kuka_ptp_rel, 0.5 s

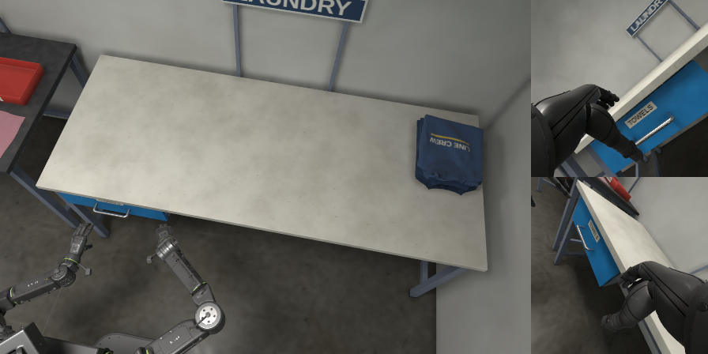R joints 92 52 -96 104 74 -45 24, 571 -148 853, 7 5 -100, 82 57 9, 60, tips 12 3 104, 18 76 105, 4 76 105, -11 76 102, -23 77 91. L joints 23 48 -50 124 -26 -60 76, 541 177 802, 68 0 -73, -73 0 -68, 81, tips 13 11 103, 18 -89 104, 3 -90 105, -10 -90 102, -24 -88 86. Torso joints 584. Base. Camera 125 -620 2467, 45 6 -89, 18 -98 2

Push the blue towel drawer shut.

END
